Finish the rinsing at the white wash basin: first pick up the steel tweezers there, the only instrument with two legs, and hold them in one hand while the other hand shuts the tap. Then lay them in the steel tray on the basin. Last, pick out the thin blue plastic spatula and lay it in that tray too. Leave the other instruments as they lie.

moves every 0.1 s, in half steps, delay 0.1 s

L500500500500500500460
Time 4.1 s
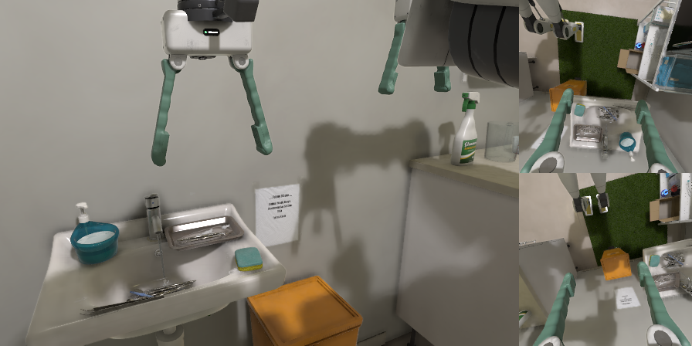C516 R579504414500600500406500466124e651423424 L488521354500600500406500465124e488426281

L498506502502504500460
L493516505506508503460
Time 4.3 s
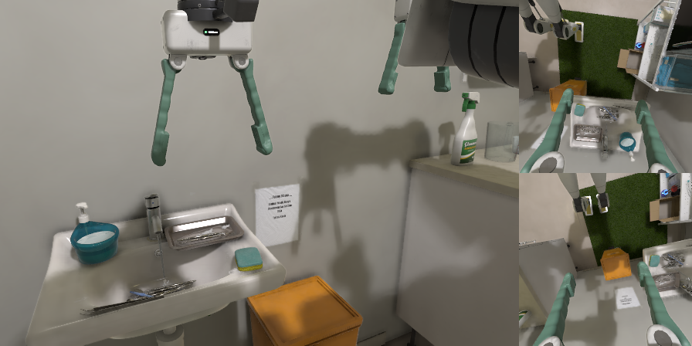C516 R579504414500600500406500466124e651423424 L488521354500600500406500466124e488426281

L486530512509516507500
L482544518513524510460
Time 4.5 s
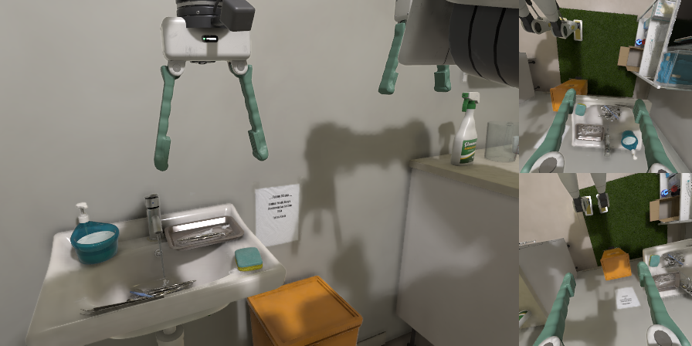C516 R579504414500600500406500466124e651423424 L487523354499600503405500469109e487427280

L477552519517528510460
L477554521519530511460
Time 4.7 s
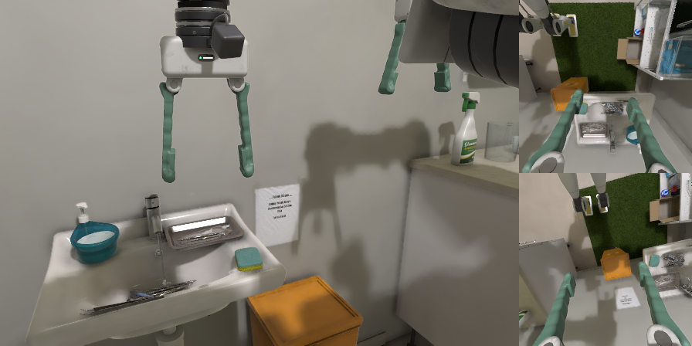C516 R579504414500600500406500466124e651423424 L485528357496600508402498479081e484431280

L477554521519530511461
L477554521519530511500
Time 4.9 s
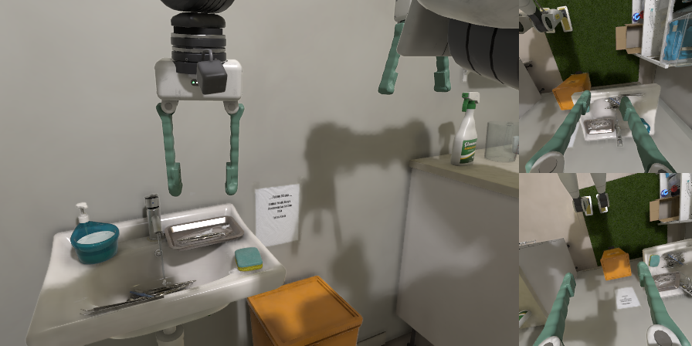C516 R579504414500600500406500466124e651423424 L483534359494599516401495490052e481438276

L477552523519530513500
L477552521519530513500
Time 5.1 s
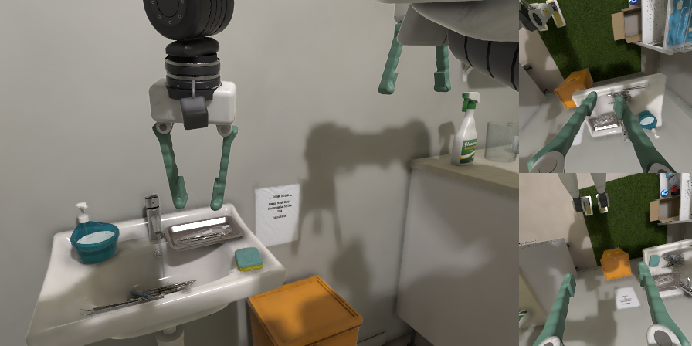C516 R579504414500600500406500466124e651423424 L480540361492597524400492501035e478446273

L477554521519530513500
L477554521519530513500
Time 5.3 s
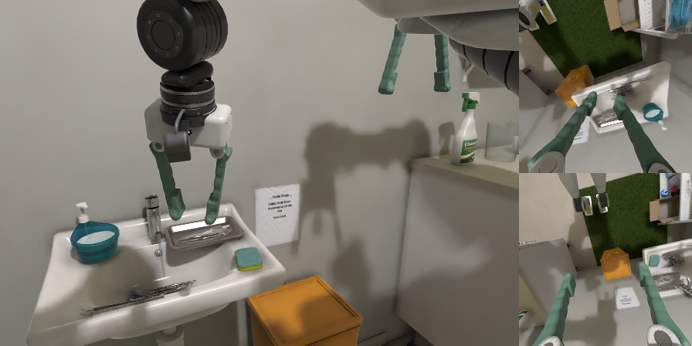C516 R579504414500600500406500466124e651423424 L478546364491595531402487512035e478451270

L479554521519530511500
L479552521519530511500
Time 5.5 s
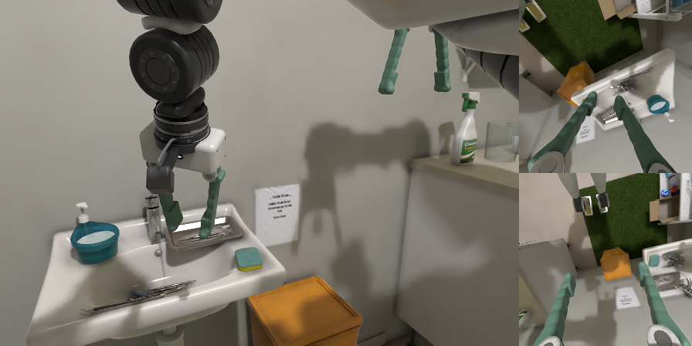C516 R579504414500600500406500466124e651423424 L475552366491592538404482522035e478454268

L477552521519530511500
L477552521519530513500
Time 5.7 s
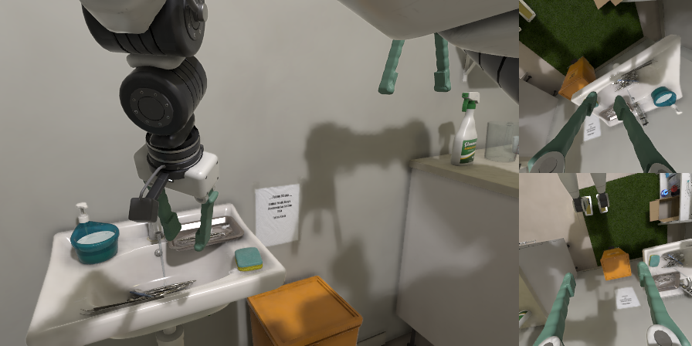C516 R579504414500600500406500466124e651423424 L473558369493589545408477531035e478456266

L475552521519530513500
L473550521519530511500
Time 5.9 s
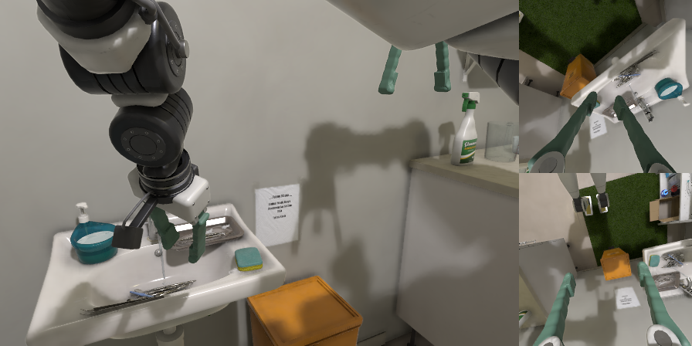C516 R579504414500600500406500466124e651423424 L471564371495585552413470540035e477458265

L471546520519530511500
L469542522517530512500
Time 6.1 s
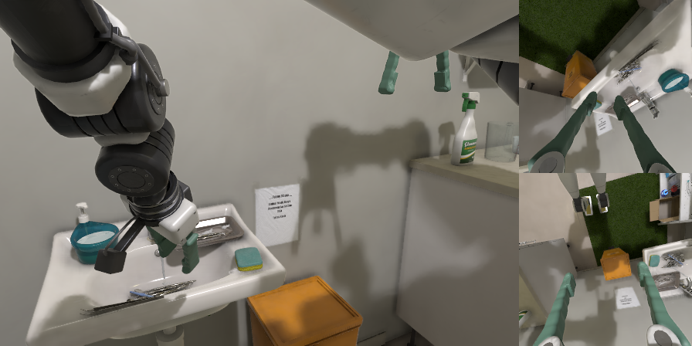C516 R579504414500600500406500466124e651423424 L468569373498581558419464547035e476461266

L465538520503528510500
L461536519485524508500
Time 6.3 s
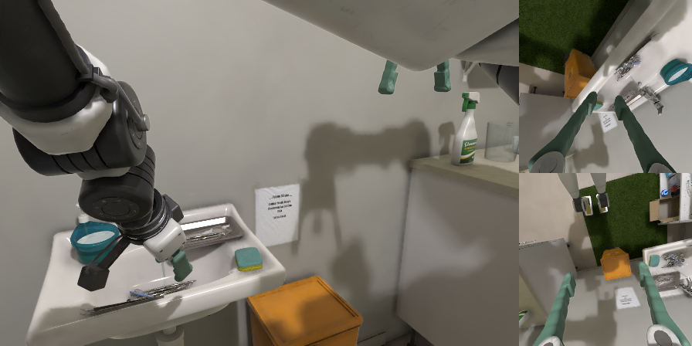C516 R579504414500600500406500466124e651423424 L464574376501579562427459554035e474464267

L457534521475520509500
L455530518471520508500
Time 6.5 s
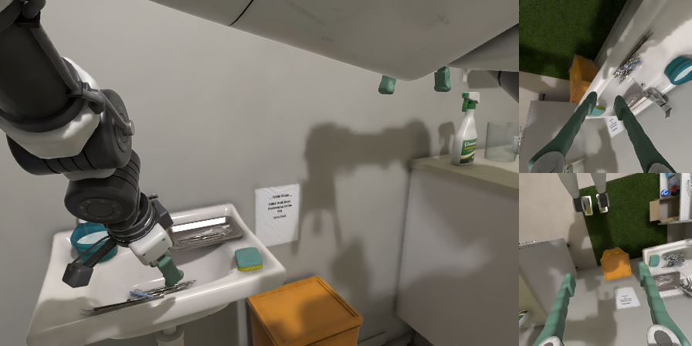C516 R579504414500600500406500466124e651423424 L460577378504583556433461563035e471469271

L453526518469520508500
L449522520468518510500
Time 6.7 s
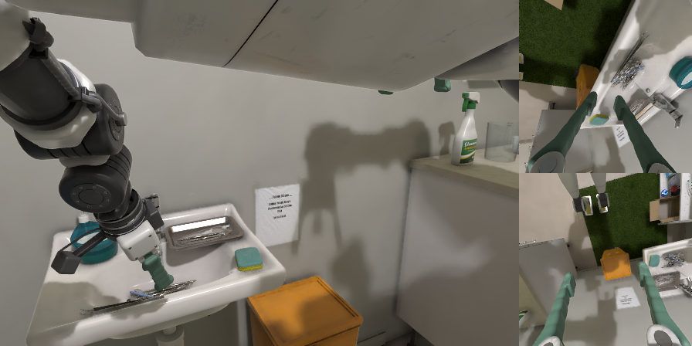C516 R579504414500600500406500466124e651423424 L455581380506588546440466572035e468475277

L449522520468518510500
L451526518468520510500
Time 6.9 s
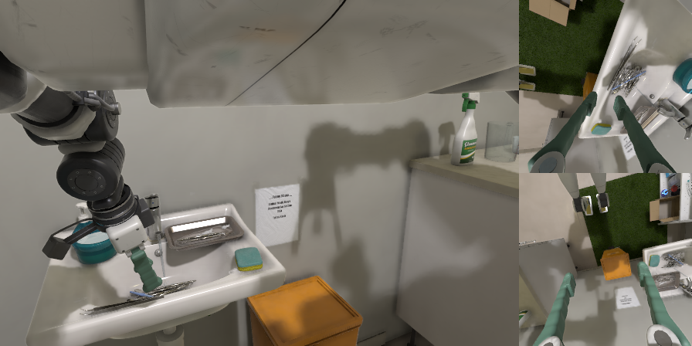C516 R579504414500600500406500466124e651423424 L449583382505593536446472580035e465484285

L456530516466520510500
L460534513466520510500
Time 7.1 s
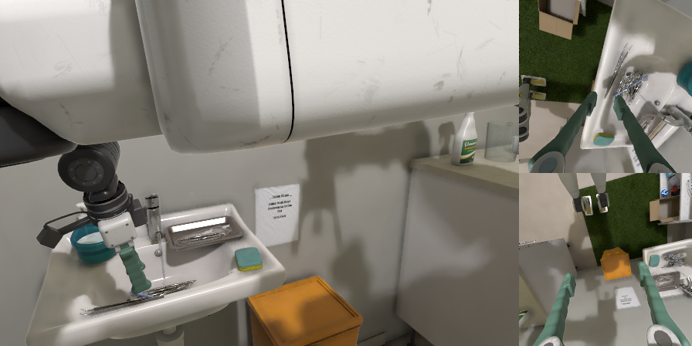C516 R579504414500600500406500466124e651423424 L444586384505597525453480586035e463494294

L468534512471518508500e498530605
L475534509475516509500e498500591
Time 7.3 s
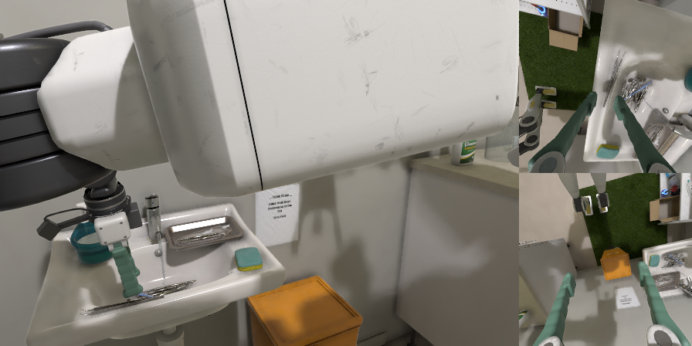C516 R579504414500600500406500466124e651423424 L440590385504599514460489591035e462502307

L477526507481512510500e501494567
L485518504487508506500e502494547
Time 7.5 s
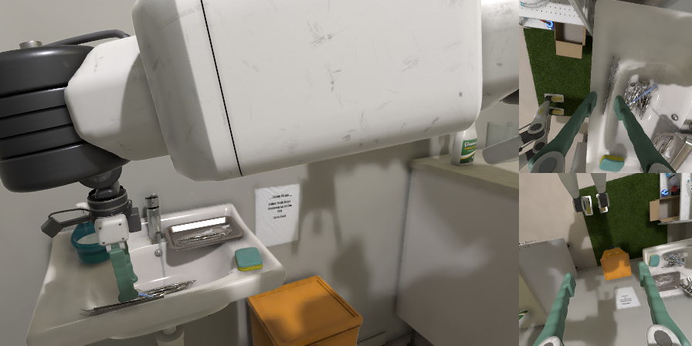C516 R579504414500600500406500466124e651423424 L438594386502600505466496594035e462502317

L492510501492504503500
hold
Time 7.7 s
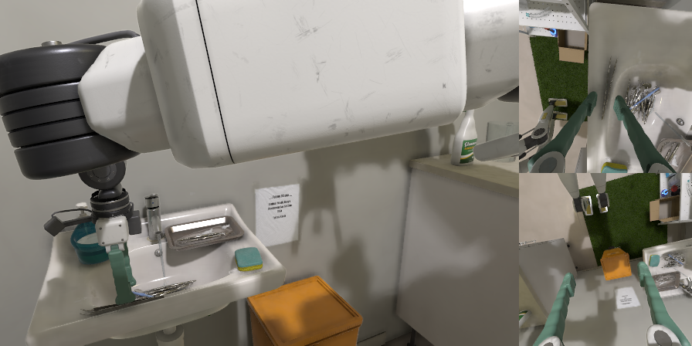C516 R579504414500600500406500466124e651423424 L436595387501600501468499595035e462502322

hold
hold
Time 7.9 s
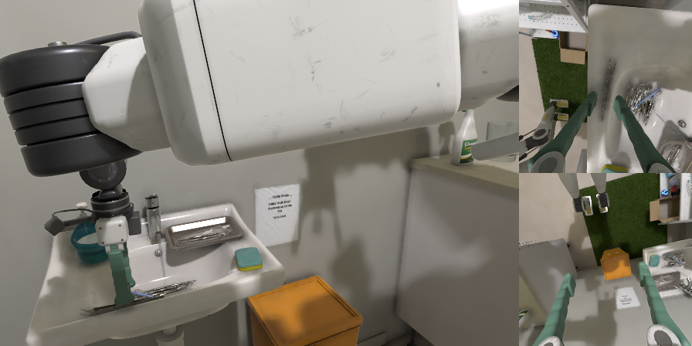C516 R579504414500600500406500466124e651423424 L436595387501600500469500595035e463502324

L500502500500500502479
L500506500
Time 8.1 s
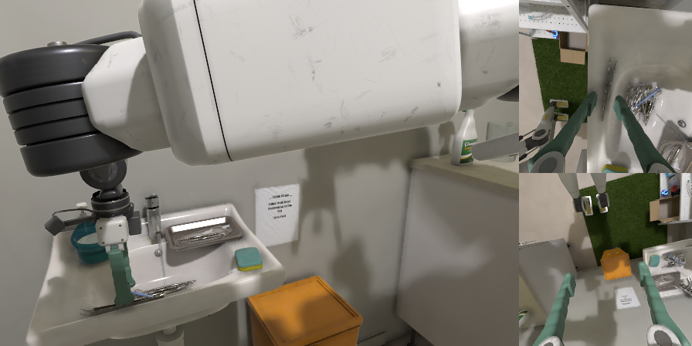C516 R579504414500600500406500466124e651423424 L436595387500600500468500595035e463502324

L498510500e500496500
L498510502e500494502
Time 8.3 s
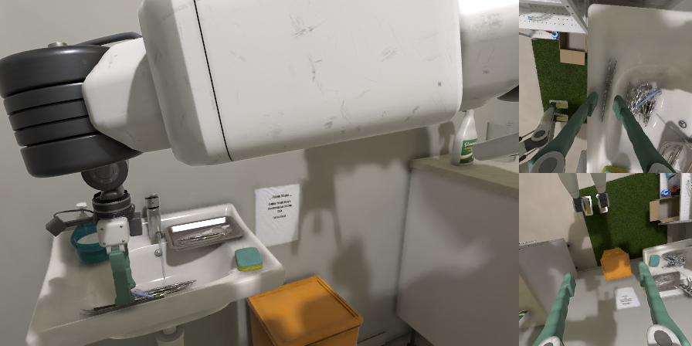C516 R579504414500600500406500466124e651423424 L436596387500600500469500595026e463502324

L497510504e500494502
L500510502e500496502
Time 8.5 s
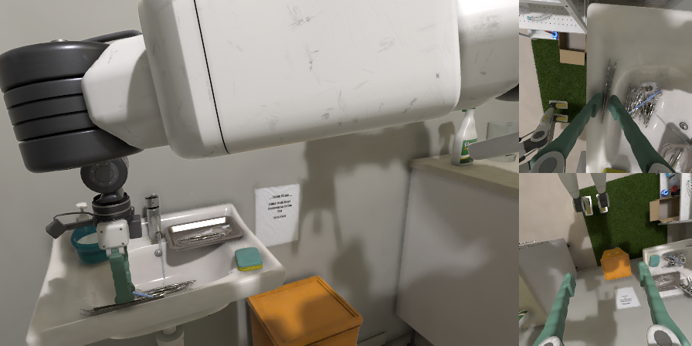C516 R579504414500600500406500466124e651423424 L436597387500600500469500595014e463501324

L500510502e499494504
L500510502
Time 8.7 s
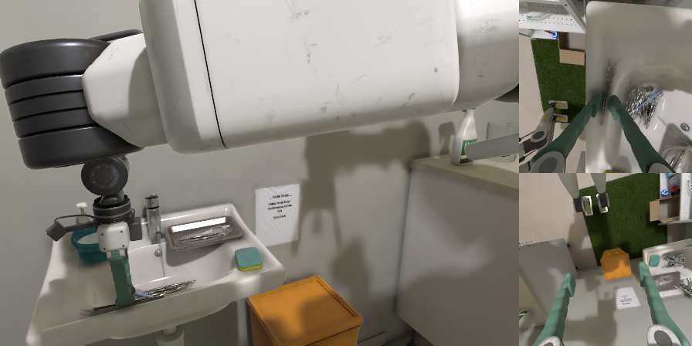C516 R579504414500600500406500466124e651423424 L436598387500600500469500595014e462501324

L500512500
L500512500
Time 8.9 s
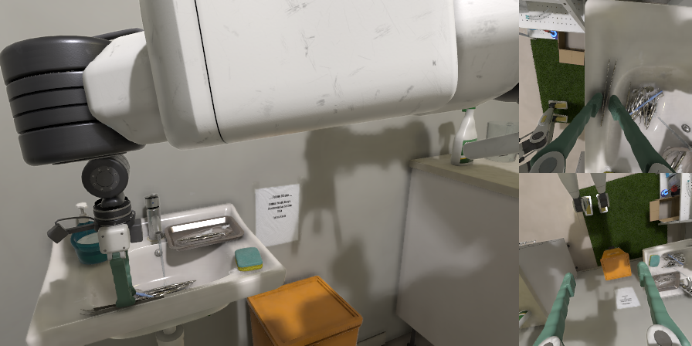C516 R579504414500600500406500466124e651423424 L436600387500600500468500595014e462500325

L500510500
L500508500
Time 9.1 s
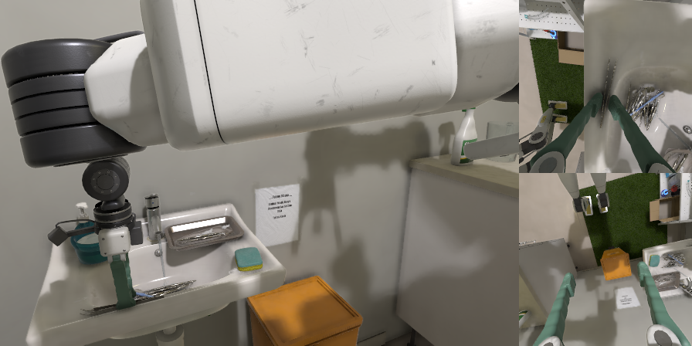C516 R579504414500600500406500466124e651423424 L436601387500600500469500595014e463501325

L500510500
L500500500
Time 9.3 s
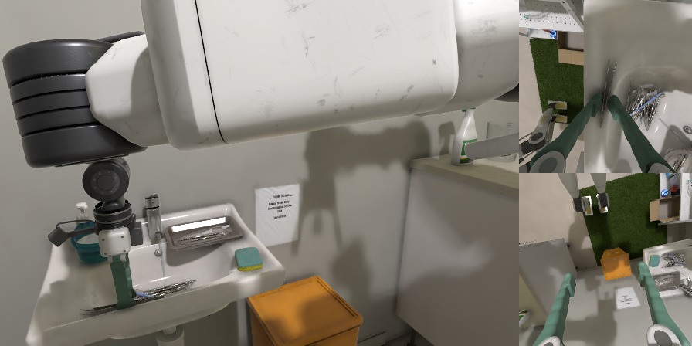C516 R579504414500600500406500466124e651423424 L436601387500600500468500595014e463501325

hold
hold
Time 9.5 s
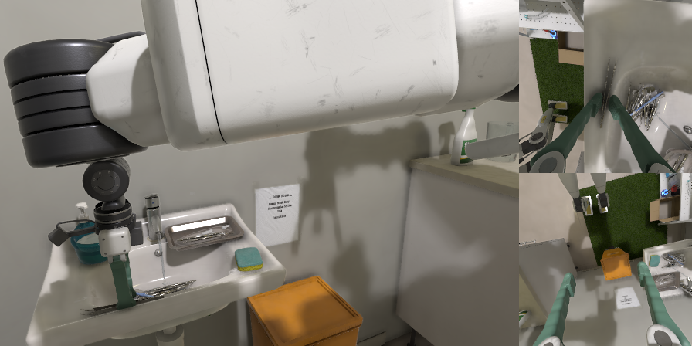C516 R579504414500600500406500466124e651423424 L436601387500600500469500595014e463501326

hold
hold
